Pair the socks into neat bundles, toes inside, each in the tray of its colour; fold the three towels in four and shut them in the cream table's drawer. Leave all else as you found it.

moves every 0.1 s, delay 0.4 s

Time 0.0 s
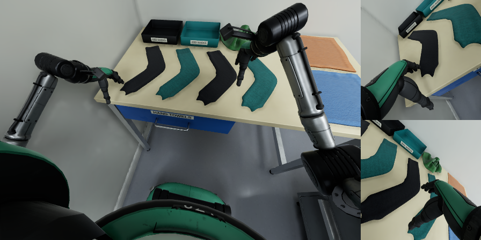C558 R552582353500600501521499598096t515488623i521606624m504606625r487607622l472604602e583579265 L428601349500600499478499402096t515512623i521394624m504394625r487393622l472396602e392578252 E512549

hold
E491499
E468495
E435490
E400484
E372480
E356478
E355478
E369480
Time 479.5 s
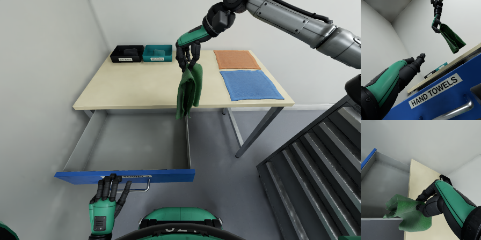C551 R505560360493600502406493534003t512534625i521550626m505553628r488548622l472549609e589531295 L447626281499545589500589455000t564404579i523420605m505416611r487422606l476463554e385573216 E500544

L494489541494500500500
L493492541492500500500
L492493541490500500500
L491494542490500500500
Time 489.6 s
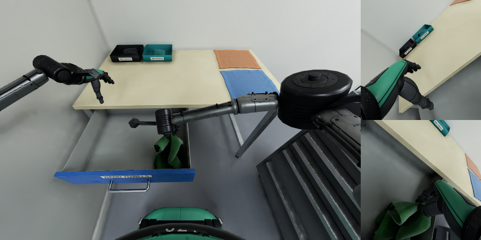C551 R485626332499599490500510599000t508536624i521548625m505553628r487548623l472549609e565546301 L418594368501599514492514401096t515512623i521396625m504394625r488393621l472396602e382553259 E500544

R501512513
R500512513
R500512513
R500512514
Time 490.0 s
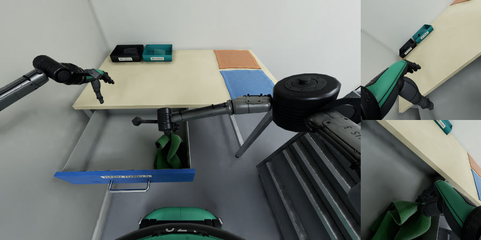C551 R485632338500599489499511599000t508536624i521548625m505553628r488548623l472549609e563548301 L418594368501599514492514401096t515512623i521396625m504394625r488393621l472396602e382553259 E500544

R501512514
R500512514
R500512513e490505498
R500512513e490505498
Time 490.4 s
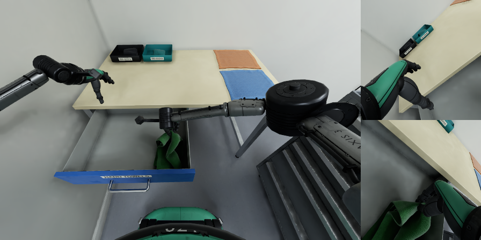C551 R485637343500599490499510599000t508536624i521548625m505553628r488548623l472549609e561551301 L418594368501599514492514401096t515512623i521396625m504394625r488393621l472396602e382553259 E500544

R501512513e490506498
R500512513501500500500
R500511514502500500500
R500511514
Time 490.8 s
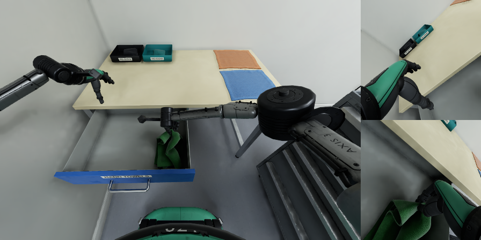C551 R485642349500599489499511599000t508536624i521548625m505553628r488548623l472549609e557554300 L418594368501599514492514401096t515512623i521396625m504394625r488393621l472396602e382553259 E500544

R500510512502500500500
R500509510
R500507508502500500500
R500505506
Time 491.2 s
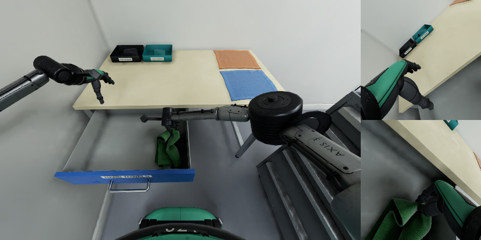C551 R485647354500600491499509600000t508536624i521548625m505553628r487548623l472549609e553557299 L418594368501599514492514401096t515512623i521396625m504394625r488393621l472396602e382553259 E500544

hold
R500500501
hold
hold
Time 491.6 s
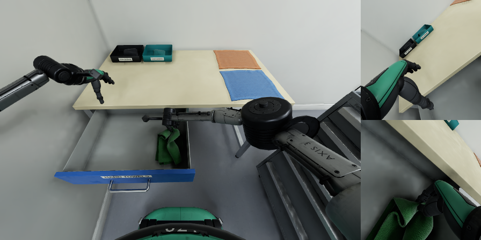C551 R485650359500600493499507600000t508536624i521548625m505553628r487548623l472549609e550560298 L418594368501599514492514401096t515512623i521396625m504394625r488393621l472396602e382553260 E500544

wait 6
Rt512542478
Rt511536482i498482491m500486492r501497497l499503501
R500500501t508515494i500504500m499501496r499510500l497512502
R500500501501500500500t507490500i500518501m500516497r499523500l499523501
R500499501t507482501i500522501m501516499r500524500l501523500
R500499502502500500500t506478501i499522498m502516498l502516499
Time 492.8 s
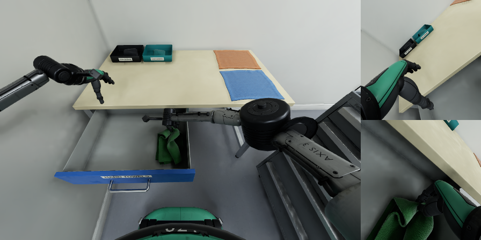C551 R485651359500600493499507600000t508536624i521548625m505553628r487548623l472549609e549560297 L418594368501599514492514401096t515512623i521396625m504394625r488393621l472396602e382553260 E500544

R500499503t502486501i500513499r501508499l501508499
R500499502502500500500t500496500i500505499m500505499l501503499
R500499502t499501500
R500499502502500500500
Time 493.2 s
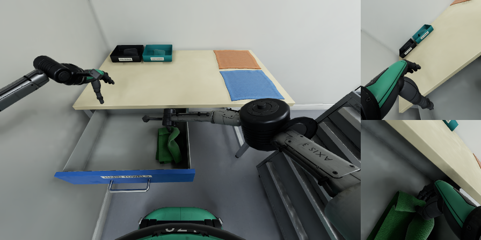C551 R485651360500600494499506600026t515526624i521567626m503568626r487570622l472572610e549560297 L418594368501599514492514401096t515512623i521396625m504394625r488393621l472396602e382553260 E500544

R500499503i500499500
R500499502502500500500
R500499503
R500499502502500500500
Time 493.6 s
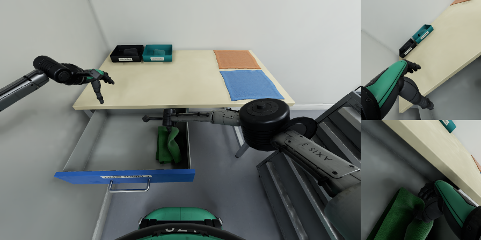C551 R485651361500600496499504600042t515518624i521575625m504575625r488575622l473577609e549560297 L418594368501599514492514401096t515512623i521396625m504394625r488393621l472396602e382553260 E500544

R500499502
R501499501
hold
hold
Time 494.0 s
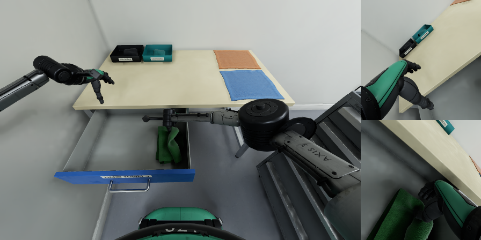C551 R485650362500600499499501600041t515519624i521574625m504575625r488575622l473577609e548561297 L418594368501599514492514401096t515512623i521396625m504394625r488393621l472396602e382553260 E500544

R500497500501500500500
R500493500
R500488500501500500500
R500485499501500500500e506488505
R500481498502500500500
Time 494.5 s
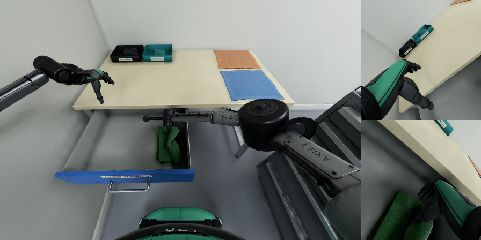C551 R485650362500600500499500600041t515519624i521574625m504575625r488575622l473577609e548561297 L418594368501599514492514401096t515512623i521396625m504394625r488393621l472396602e382553260 E500544

R500479498
R500478498501500500500
R500478498501499500500
R501478497
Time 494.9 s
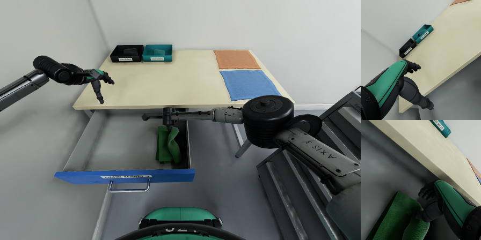C551 R485646362500600501499499600041t515519624i521574625m504575625r488575622l473577609e550558298 L418594368501599514492514401096t515512623i521396625m504394625r488393621l472396602e382553259 E500544

R501479496500498500500
R501479495500497500500e511485503
R502479494500497500500e511484503
R502479494499497500500
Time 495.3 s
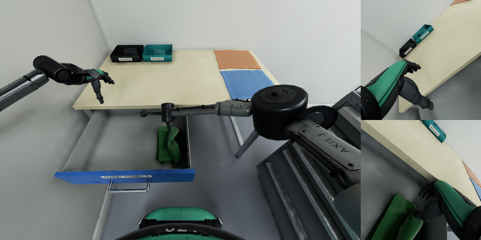C551 R485638362500600504499496600041t515519624i521574625m504575625r488575622l473577609e554553300 L418594368501599514492514401096t515512623i521396625m504394625r488393621l472396602e382553259 E500544

R502479493499497500500
R503481493
R502483493500498500500
R502488494500498500500
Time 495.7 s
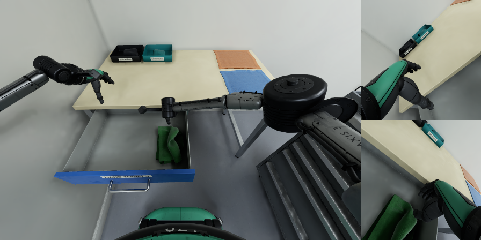C551 R485629360500600504495496600041t515519624i521574625m504575625r488575622l473577609e559547301 L418594368501599514492514401096t515512623i521396625m504394625r488393621l472396602e382553259 E500544

R501491496
hold
hold
R500500500
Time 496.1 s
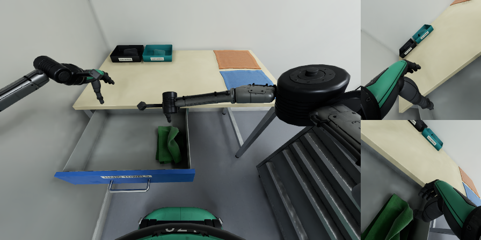C551 R486622357500600504492496600041t515519624i521574625m504575625r488575622l473577609e563543302 L418594368501599514492514401096t515512623i521396625m504394625r488393621l472396602e382553260 E500544

hold
hold
hold
hold
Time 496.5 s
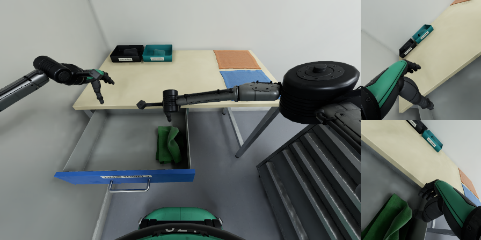C551 R486619356500600504491496600041t515519624i521574625m504575625r488575622l473577609e565542302 L418594368501599514492514401096t515512623i521396625m504394625r488393621l472396602e382553260 E500544

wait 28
R500499496t500501500r500498500l500498500
R501500491499501499500t501509499i500497500m500498500
R501500485498501498500t500502500i500499500r500498500e499496501
R501501480498502497500t500507499i500497500
R501502476497502496500t501515497i500492499m500496500
R501504474497503495500t500498500i500500501m500499500
R501505473497503495500
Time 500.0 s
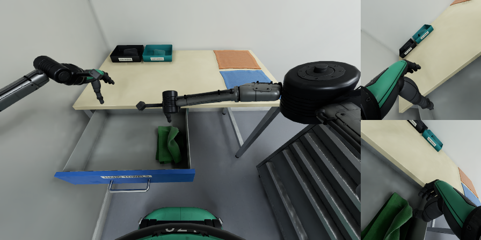C551 R487620354500600503492497600036t515523624i521573625m504574625r488574622l473575609e565542302 L418594368501599514492514401096t515512623i521396625m504394625r488393621l472396602e382553260 E500544

R502506473497503495500t499489502i500504501e495500500
R503506474496503495500e495499500
R503507475496503496500e495502500
R503509475496502496500e495505500
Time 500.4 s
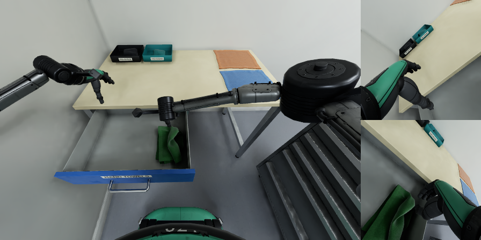C551 R487621344506600499495501600026t516529623i521570625m504571625r488573622l473575609e564541302 L418594368501599514492514401096t515512623i521396625m504394625r488393621l472396602e382553259 E500544

R503509476497502495500e494504500
R503510477496502495500e493504500
R503512477496501495500
R504514477496501495500
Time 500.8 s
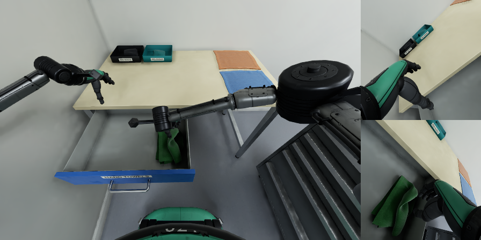C551 R489624334512599494499506600036t515521624i521572626m504572625r488573622l473575609e563542302 L418595368501599514492514401096t515512623i521396625m504394625r488393621l472396602e382553260 E500544

R505515478496501495500
R505516481496501495500
R504514484496500496500
R503511488497500497500
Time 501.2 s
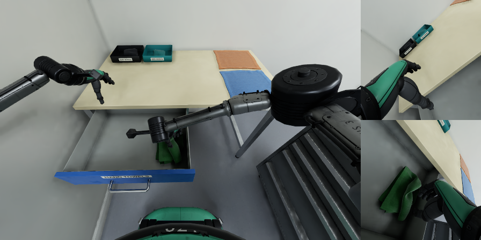C551 R490628324518598489502511599036t515521624i521572626m504572625r488573622l473575609e560544302 L418595368501599514492514401096t515512623i521396625m504394625r488393621l472396602e382553260 E500544

R502508491
R501504495
R501502498500500499500
R500500500
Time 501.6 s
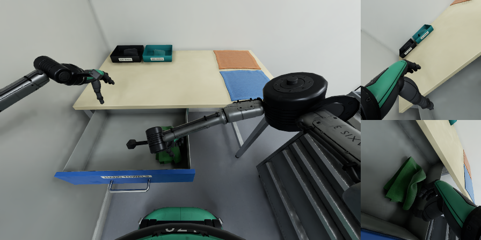C551 R492634317524596484503516599036t515521624i521572626m504572625r488573622l473575609e558547301 L418594368501599514492514401096t515512623i521396625m504394625r488393621l472396602e382553260 E500544

hold
hold
hold
hold
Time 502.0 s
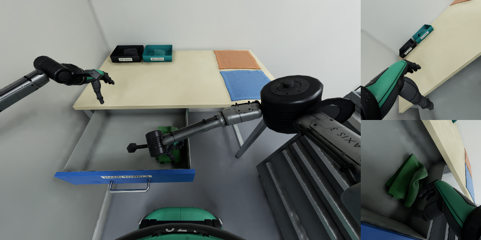C551 R493636315526595483504516599036t515521624i521572626m504572625r488573622l473575609e557549301 L418594368501599514492514401096t515512623i521396625m504394625r488393621l472396602e382553260 E500544

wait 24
R500499500499498501500t500495500i500505500m500505501r500505500l500505500
R499498501499495501500t500490500i500511500m500511501r500510500l500508500
R498497502499490502500t500490500m500510500r500510500l500510500e505492502
R497497502499487503500
R496496502498484504500
R496496503497482504500e515499499
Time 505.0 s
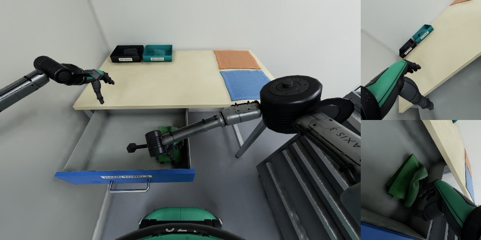C551 R493636315526595483503517599037t515521625i521573626m504573625r488574622l473576609e558549301 L418594368501599514492514401096t515512623i521396625m504394625r488393621l472396602e382553260 E500544

R496497503497481503500e518504497
R497498503497481504500
R497498502498481504500
R498498503498482504500
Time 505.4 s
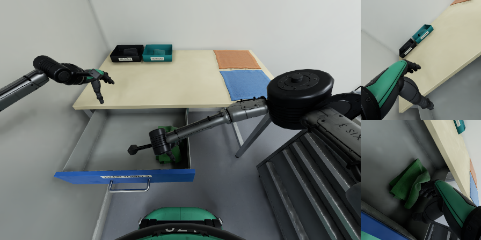C551 R491634316525596485486519597057t515511625i521583626m504583625r488584622l473586609e560546302 L418594368501599514492514401096t515512623i521396625m504394625r488393621l472396602e382553259 E500544

R498499502497482504500
R498499503497481504500
R499499502497481504500
R500499503498481503500e509492500
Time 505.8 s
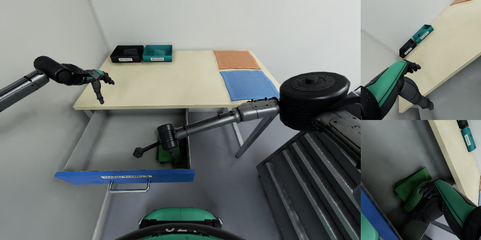C551 R490634317524596488460521589057t515511625i521583626m504583625r488584622l473586609e567546301 L418595368501599514492514401096t515512623i521396625m504394625r488393621l472396602e382553260 E500544

R501500502497481502500
R500501502497481501500
R500501502497481500500
R500503502497481500500
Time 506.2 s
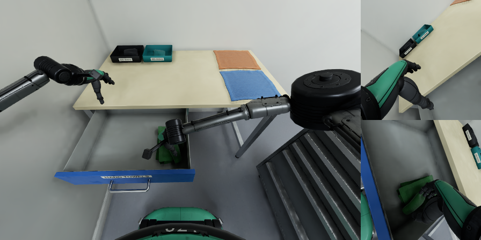C551 R489633318522597491437521575057t515511625i521583626m504583625r488584622l473586609e572545300 L418595368501599514492514401096t515512623i521396625m504394625r488393621l472396602e382553260 E500544

R500503502497481500500e497494501
R500504502498481500500
R500504502498481500500
R500506501498481501500
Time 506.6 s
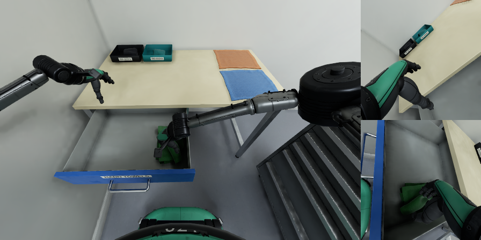C551 R489633319522597493419522555057t515511625i521583626m504583625r488584622l473586609e573541300 L418594368501599514492514401096t515512623i521396625m504394625r488393621l472396602e382553259 E500544

R500505501497480501500
R501506501497481500500
R501507501498483500500
R500510499499487500500e495509500
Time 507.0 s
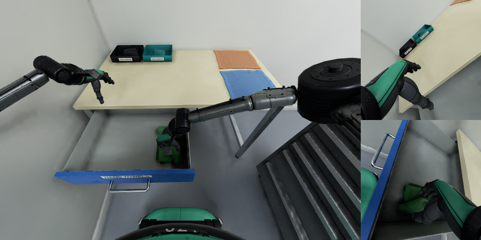C551 R489635320524597496408524531057t515511625i521583626m504583625r488584622l473586609e572540301 L418594368501599514492514401096t515512623i521396625m504394625r488393621l472396602e382553260 E500544

R500515499e494509500
R500520499e493512499
R500522500500499500500e494514498
R501520501e495513498
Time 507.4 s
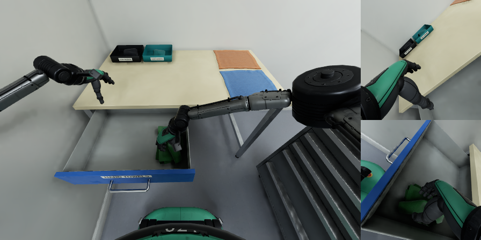C551 R489638321524597499403524506057t515511625i521583626m504583625r488584622l473586609e571544301 L418594368501599514492514401096t515512623i521396625m504394625r488393621l472396602e382553260 E500544

R503515500500500500500e498509498
R505508499e502504499
R507503500e505500499
R508502499
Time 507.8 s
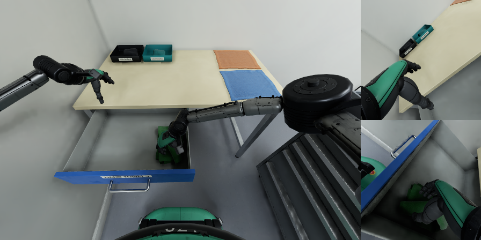C551 R489645321524597500403524500057t515511625i521583626m504583625r488584622l473586609e569548300 L418594368501599514492514401096t515512623i521396625m504394625r488393621l472396602e382553259 E500544

R506500500
R503500500
hold
hold
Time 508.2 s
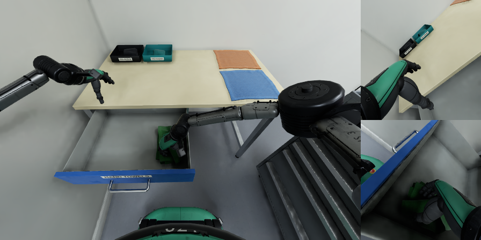C551 R491649321524597500403524499057t515511625i521583626m504583625r488584622l473586609e569551300 L418594368501599514492514401096t515512623i521396625m504394625r488393621l472396602e382553259 E500544

hold
R500499500
hold
hold
Rt500507500i500496500m500495500r500495500l500494500
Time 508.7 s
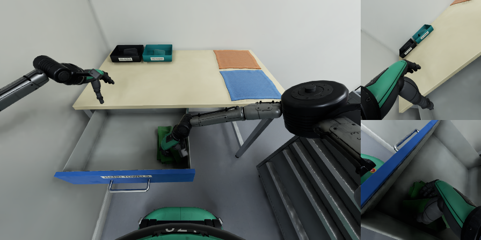C551 R492649321524597500403524500057t515511625i521583626m504583625r488584622l473586609e570551299 L418594368501599514492514401096t515512623i521396625m504394625r488393621l472396602e382553259 E500544

R500500500500500501500
R501500500i500496500m500495500r500495500
R501501500500500501500t500504500i500495500m500495500r500495500l499495500
R501501499500500501500t500504500i500495500m500495500r500495500l499495500
R501501499500500502500i500494500m500495500r500495500l500495500
Rt500504500i500494500m500495500r500495500l500494500
R501500500500500502500t500504500i500493500m500495500r500495500l500494500
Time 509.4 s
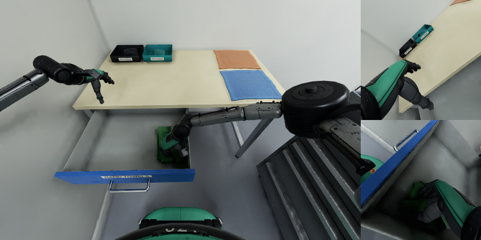C551 R492649321523597500403523500047t515517625i521579626m504578625r488579622l473580609e570551299 L418594368501599514492514401096t515512623i521396625m504394625r488393621l472396602e382553259 E500544

R501500500t500505500i500493500m500495500r500495500l500495500
R502501500500500501500t500505500i500493500m500495500r500495500l500495500
R501501500500500501500t500505500i500493500m500495500r500495500l500495500
R501501500500500502500t500505500i500493500m500495500r500495500l500495500
